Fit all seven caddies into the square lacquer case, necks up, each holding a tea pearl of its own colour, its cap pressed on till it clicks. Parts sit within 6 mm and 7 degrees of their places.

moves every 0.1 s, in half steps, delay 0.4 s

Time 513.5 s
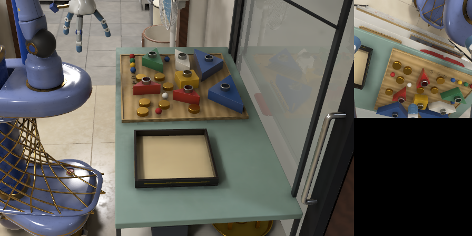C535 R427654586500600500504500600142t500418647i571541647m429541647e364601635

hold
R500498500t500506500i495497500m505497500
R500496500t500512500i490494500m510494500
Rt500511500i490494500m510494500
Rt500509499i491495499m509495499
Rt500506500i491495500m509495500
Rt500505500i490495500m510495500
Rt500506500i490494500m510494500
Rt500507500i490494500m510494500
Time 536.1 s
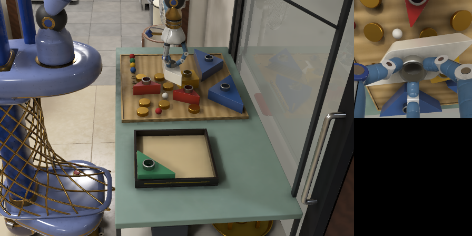C535 R501695623500600501551499586030t500476645i521512645m481511645e435586630

R477504387
R477504386500498500500
R475504386
R475506386
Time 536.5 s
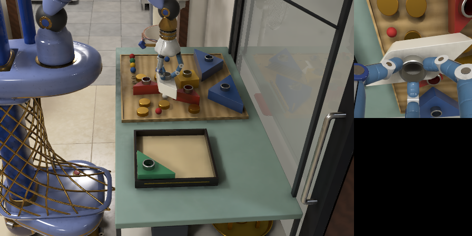C535 R496695600500600500550500586030t500476645i521512645m481511645e434586620

R477506387498500501500
R477506387
R477508387
R476508390
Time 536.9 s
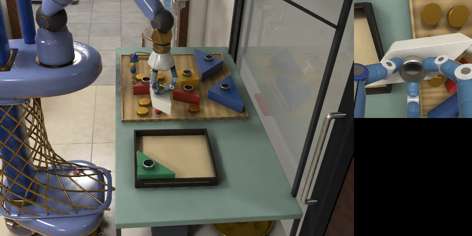C535 R491696576500600501549499587030t500476645i521512645m481511645e434588610

R479508399e507534451
R481506411e507532458
R485504437
R491502461
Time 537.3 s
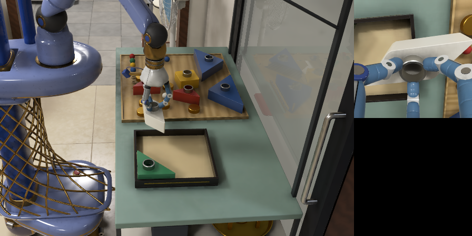C535 R487698552499600501549500587030t500476645i521512645m481511645e436594598

R497500484
hold
R500500500
hold
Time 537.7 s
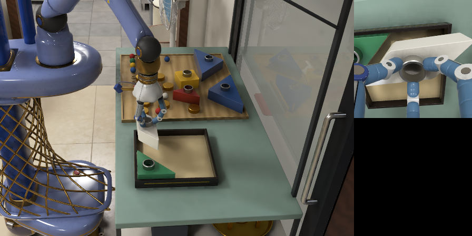C535 R483700534499600501549500587030t500476645i521512645m481511645e437600589

hold
R503500501500502500500
R504502501500506500500
R506506500500508500500
R506512498497508499500
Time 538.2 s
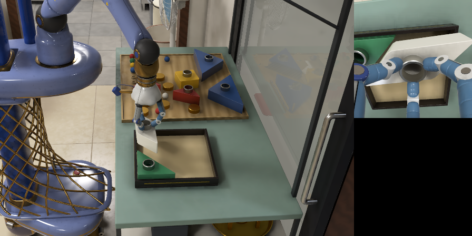C535 R482700532499600500549500587030t500476645i521512645m481511645e437601588

R504520499
R500526500500502500500
R500534500
R500538500
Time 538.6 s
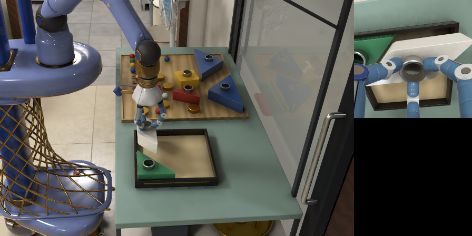C535 R483701532499600500553500585030t500476645i521512645m481511645e437602588

R498538501
R496536501
R494530500
R494524500
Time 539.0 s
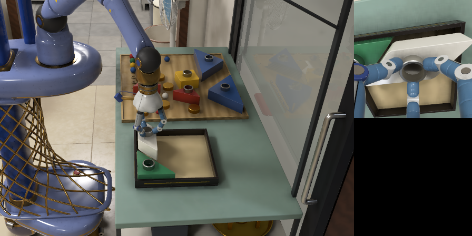C535 R484707532499600500554500584030t500476645i521512645m481511645e439604586

R496516499
R498510501
hold
R500500500
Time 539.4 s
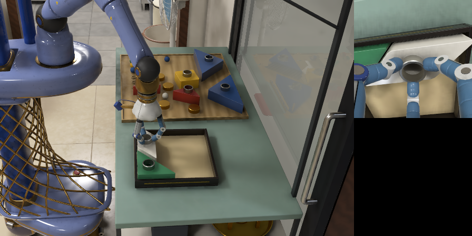C535 R483715532499600500554500584030t500476645i521512645m481511645e440607585

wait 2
R500502500t500511496i484492493m515491493
Rt500499500i499500500m501500500
Ri501500500m499500500
R500498500t500499500i501501500m499501500
R500488500t500499500i501501500m499501500
R501478502t500498500i502501500m498501500
R506470517t500494500i504503500m494503500
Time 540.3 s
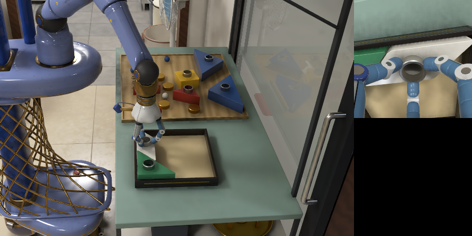C535 R482716532500600500554500584033t500474646i522512645m480512646e441608584

R514470535500502500500t500496501i503502501m495502501
R525476561500504500500t500492501i507504501m492504501
R534484583500506500500t500492501i508504501m492505501
R541488598500508500500
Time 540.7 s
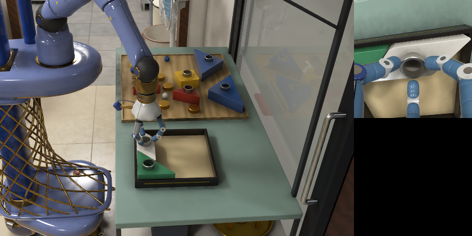C535 R483714532500600500554500584038t500472646i524514646m478513646e440607585

R543490604502508499500i504502500
R542492606503508501500
R544492606501510502500
R544492608500510500500
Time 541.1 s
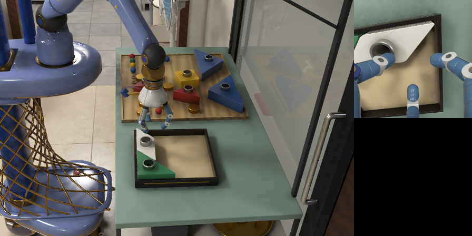C535 R488709546500600499557501582056t500463647i531518647m469518647e441601592

R542494608502510499500
R542494606502510499500e515496558
R544494606502510499500
R544496606500508500500
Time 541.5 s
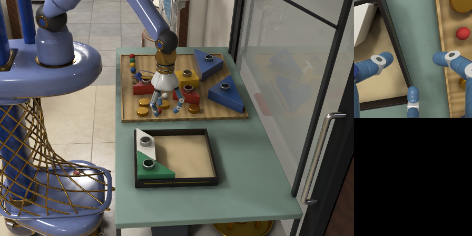C535 R497707568500600499563501578061t500461647i534519647m467520647e444597604

R544496606500508500500
R542496606500510500500
R542496606502510499500
R542498606502508499500
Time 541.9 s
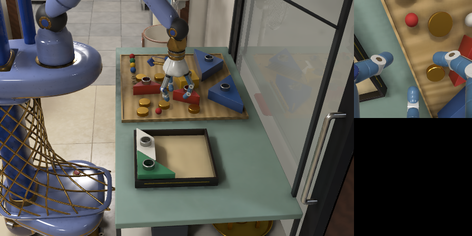C535 R506706590500600500568500573061t500461647i534519647m467520647e446596616

R544500606502508499500
R544500606500510500500
R542498606500510500500
R542498606502510499500
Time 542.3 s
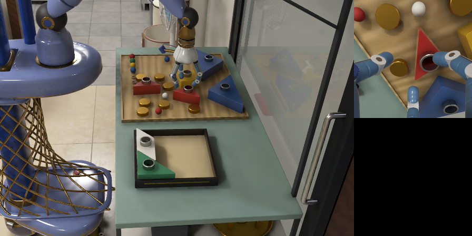C535 R515706612500600500573500568061t500461647i534519647m467520647e450597627

R542500606502510499500
R544502606502508499500
R542504606501508497500
R541504604501508497500
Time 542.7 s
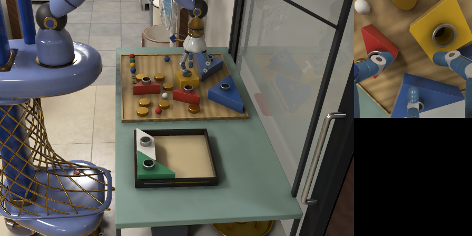C535 R524705634499600499578501563061t500461647i534519647m467520647e454602638

R541506604500508500500
R542510602500506500500
R540514594
R531522574
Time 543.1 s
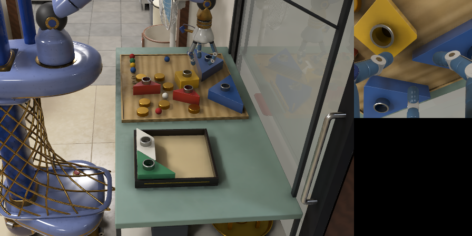C535 R533706657500600500582500558061t500461647i534519647m467520647e458610648

R521530550
R511532526
R504528507
R502516499
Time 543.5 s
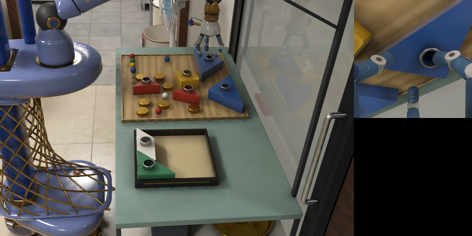C535 R542708677499600499584501555061t500461647i534519647m467520647e464626657

hold
R500500500
hold
hold
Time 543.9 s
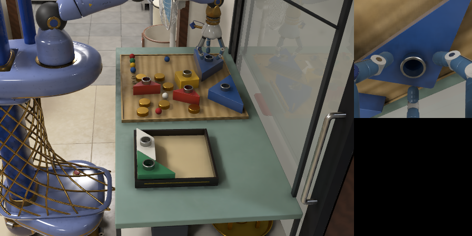C535 R544714682500600499583501555061t500461647i534519647m467520647e467637660

R500506500502502499500
R498512501t500503500i497499500m503498500
R498510501t500509500i493496500m508495500
Rt500513500i490494500m511493500
Rt500513500i490494500m511493500
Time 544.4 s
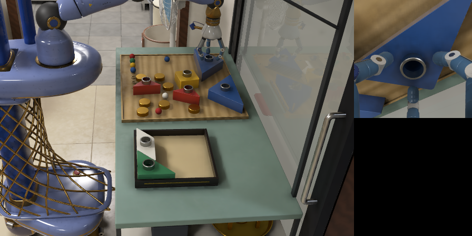C535 R544714682500600500583500555061t500461647i534519647m467520647e467637660

Rt500503499i496498499m504497499
Rt500511496i486492495m514492494
Rt500517492i480488489m522488488
Ri481489490
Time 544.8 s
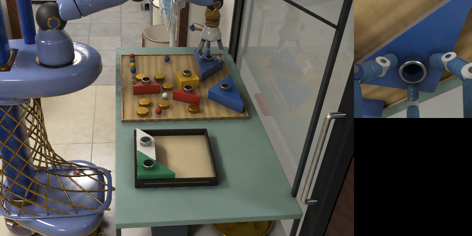C535 R543716682500600500584500554046t500470647i528516647m473516647e467637660

R500496500t500517492i480488489m521488488
R500486500t500515494i482490491m519488490
R499472498
R497452491500502500500
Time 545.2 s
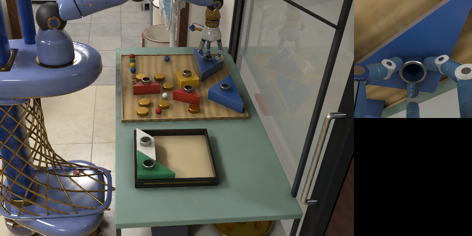C535 R543716682500600500584500554032t500476646i521512645m479512646e467637660

R492438477500506500500t500517492i480489489m520487489
R485438450500514500500t500519491i477488488m522486487
R478448421500522500500t500521490i475487486m524485485e473418477
R472460402500530500500i474486485m525484485
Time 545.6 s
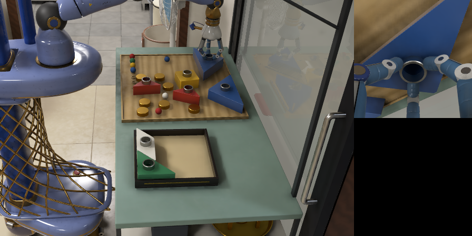C535 R544714682500600500584500554031t500476646i521511645m480512646e467635660

R469468394499536503500
R468474391499540503500i475486485
R469478388499542503500
R468482391500542500500
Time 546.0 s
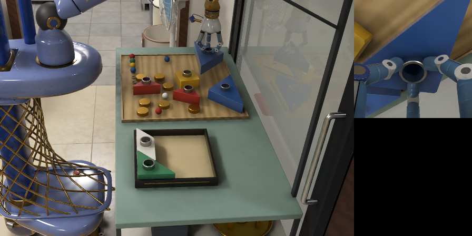C535 R541703672501600501589499546031t500477646i521512645m480512646e463622656

R468486391500540500500t500520490i476487486m524484486
R467488389499540503500
R469490388499540503500
R469492388499540503500
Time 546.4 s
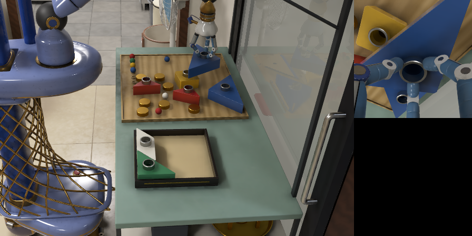C535 R534697650501600501598499520031t500477646i521511645m480512646e457608648

R467494389500540500500
R467496389500540500500
R468496391500540500500
R469496388499542503500
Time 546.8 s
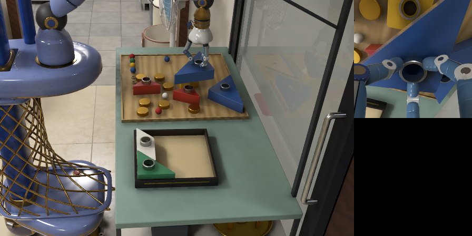C535 R528695627501600501600499490031t500477646i521511645m480512646e453602640

R467498389499542503500e505506465
R469500388498540501500e507510464
R467502389500540500500e507512458
R467504389500540500500
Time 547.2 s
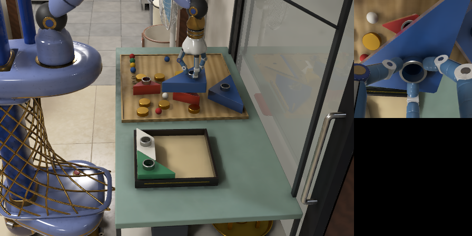C535 R521694604501600501593499462031t500477646i521511645m480512646e452599631

R468506391500540500500
R467506389498536501500
R470510390500530500500
R471514400500522500500
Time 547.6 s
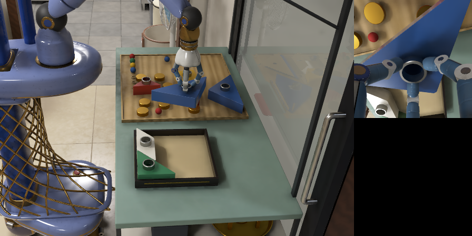C535 R514695580500600500577500436031t500477646i521511645m480512646e453601623

R476516415499514498500
R483516442497506499500m523484486
R489514468
R496508487
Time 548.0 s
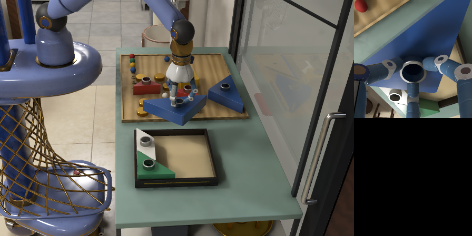C535 R507697557500600501558501419031t500477646i521511645m480512646e454606611

R499502496500500500500
hold
hold
hold
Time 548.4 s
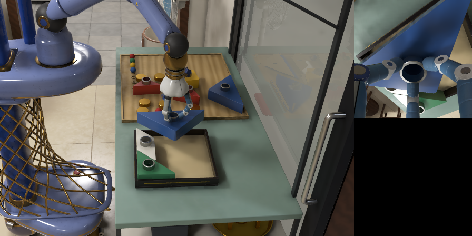C535 R504700544500600500553500415031t500477646i521512645m480512646e455610603

hold
R501496502
hold
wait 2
R500498500500502500500
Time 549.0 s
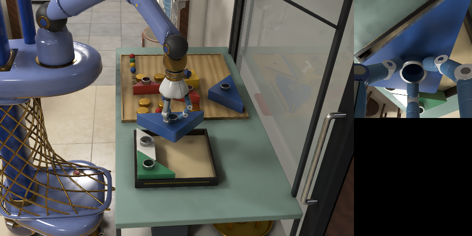C535 R504701544500600500553500415031t500477646i521512645m480512646e455611603

R500500500502506499500
R502504499502506499500
R502510499502506499500
R502518499500504500500
R500524500
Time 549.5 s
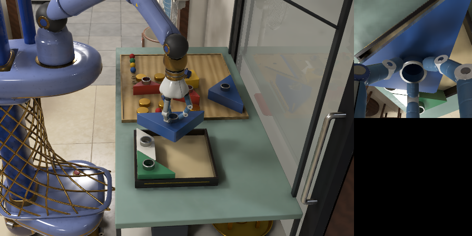C535 R504701544500600500552500414031t500477646i521512645m480512646e455611603

R500532500
R498536501
R498538501
R497536503
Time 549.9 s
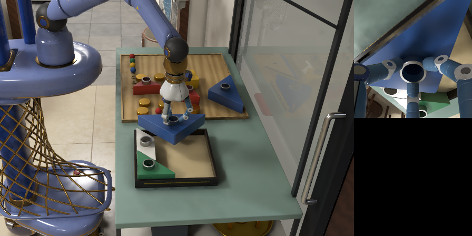C535 R504704544500600501549501413031t500477646i521512645m480512646e456612602

R495530504
R495522504
R497514503
R499510503
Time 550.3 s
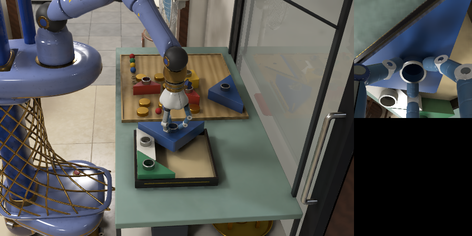C535 R504712544500600501549501413031t500477646i521512645m480512646e457615601

Rm522483486
hold
Ri475486485m523483485
hold
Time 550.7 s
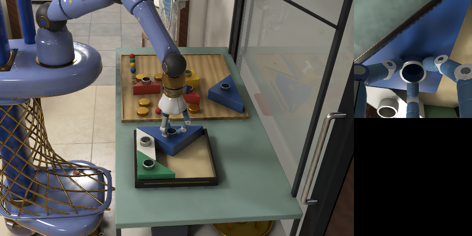C535 R503716544500600501549500413031t500477646i521512645m480512646e458617601

R500502500t500516493i481489490m518487490
R500504500t500505498i493496497m506495497
Rt500499500i501500500m499500500
Rt500499500i501501500m499500500
R498500501t500499500i501501500m499501500
R498488501t500498500i501501500m499501500
R501476502t500494500i505502500m495503500
R507468515t500494500i506503500m495503500
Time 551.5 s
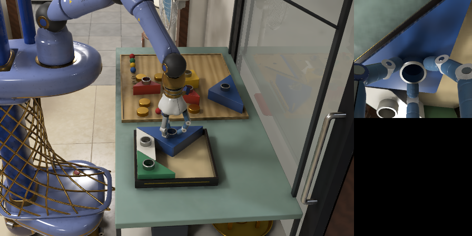C535 R503717544500600501549500413034t500475646i522512645m478512646e458617601

R515466531t500497501i503502501m497502501
R525472557t500496501i503502501m497502501
R537480578e510486556
R542488594m498501500
